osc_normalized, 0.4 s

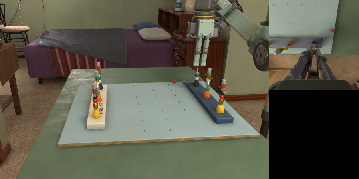R 473 -64 126, 0 0 -100, 1 -100 0, 11. Base. Camera 774 783 355, -7 -93 -37, -100 8 0

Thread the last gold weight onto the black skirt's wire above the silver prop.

[0.003, -0.002, -0.101, 0.000, 0.000, 0.000, 0.87, 0.000, 0.000, 0.000]
